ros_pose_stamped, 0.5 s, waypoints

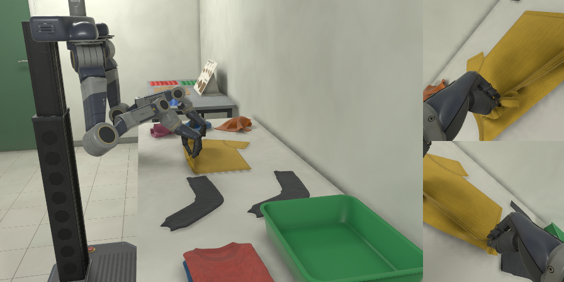R 441 -154 870, 6 -1 -100, 100 -3 6, 0, tips 15 39 125, 21 51 126, 5 51 126, -13 47 121, -28 49 109. L 491 110 850, -16 4 -99, -96 21 17, 0, tips 14 -39 124, 22 -50 126, 2 -47 124, -12 -47 122, -28 -84 110. Base. Camera 276 -1543 1377, 16 94 -31, 98 -18 -1
right_pose: {position: {x: 0.4414, y: -0.1537, z: 0.8705}, orientation: {x: 0.717, y: 0.697, z: 0.019, w: 0.026}}
right_gripper: {position: 0.0000}
right_thumb: {thumb_x: 0.0146, thumb_y: 0.0385, thumb_z: 0.1252}
right_index: {index_x: 0.0214, index_y: 0.0507, index_z: 0.1258}
right_middle: {middle_x: 0.0046, middle_y: 0.0506, middle_z: 0.1263}
right_ring: {ring_x: -0.0126, ring_y: 0.0469, ring_z: 0.1214}
right_little: {little_x: -0.0280, little_y: 0.0488, little_z: 0.1092}
left_pose: {position: {x: 0.4911, y: 0.1099, z: 0.8496}, orientation: {x: 0.623, y: -0.777, z: -0.068, w: 0.052}}
left_gripper: {position: 0.0000}
left_thumb: {thumb_x: 0.0140, thumb_y: -0.0389, thumb_z: 0.1236}
left_index: {index_x: 0.0221, index_y: -0.0498, index_z: 0.1256}
left_middle: {middle_x: 0.0025, middle_y: -0.0468, middle_z: 0.1237}
left_ring: {ring_x: -0.0123, ring_y: -0.0470, ring_z: 0.1220}
left_little: {little_x: -0.0277, little_y: -0.0837, little_z: 0.1097}
base: {forward: 0.0000, left: 0.0000, turn_left: 0.000}

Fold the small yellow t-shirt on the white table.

right_pose: {position: {x: 0.4748, y: -0.1555, z: 0.8495}, orientation: {x: 0.713, y: 0.698, z: -0.046, w: -0.043}}
right_thumb: {thumb_x: 0.0214, thumb_y: 0.0835, thumb_z: 0.0985}
right_index: {index_x: 0.0182, index_y: 0.0245, index_z: 0.1117}
right_middle: {middle_x: 0.0049, middle_y: 0.0371, middle_z: 0.1186}
right_ring: {ring_x: -0.0126, ring_y: 0.0470, ring_z: 0.1211}
right_little: {little_x: -0.0279, little_y: 0.0487, little_z: 0.1092}
left_pose: {position: {x: 0.4912, y: 0.1100, z: 0.8497}, orientation: {x: 0.623, y: -0.777, z: -0.067, w: 0.052}}
left_thumb: {thumb_x: 0.0208, thumb_y: -0.0781, thumb_z: 0.1003}
left_index: {index_x: 0.0177, index_y: -0.0249, index_z: 0.1116}
left_middle: {middle_x: 0.0055, middle_y: -0.0376, middle_z: 0.1184}
left_ring: {ring_x: -0.0123, ring_y: -0.0479, ring_z: 0.1219}
base: {forward: -0.0001, left: 0.0001, turn_left: 0.000}
